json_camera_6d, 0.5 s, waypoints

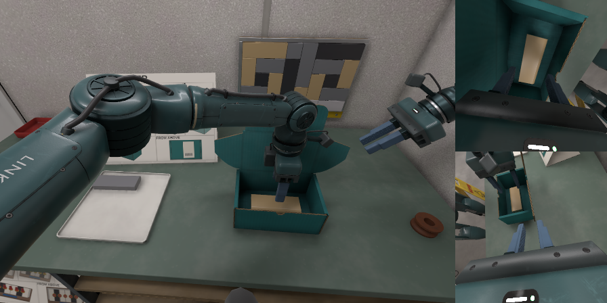R 339 -18 522, -70 50 50, 9 -64 76, 25. L 127 85 541, 0 77 64, -8 64 -77, 62. Base. Camera 1386, 0 -78 -63
{"right": {"position": [0.339, -0.018, 0.522], "rotation": [-0.705, -0.582, -0.405, 0.089, -0.639, 0.764], "gripper": 0.025}, "left": {"position": [0.127, 0.085, 0.541], "rotation": [0.997, 0.051, -0.062, -0.080, 0.639, -0.765], "gripper": 0.062}, "base": [0.000, 0.000, 0.000]}

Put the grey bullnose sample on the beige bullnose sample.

{"right": {"position": [0.339, -0.018, 0.522], "rotation": [-0.705, -0.582, -0.404, 0.089, -0.639, 0.764], "gripper": 0.025}, "left": {"position": [-0.003, 0.058, 0.528], "rotation": [0.997, 0.046, -0.054, -0.071, 0.634, -0.770], "gripper": 0.062}, "base": [0.000, 0.000, 0.000]}
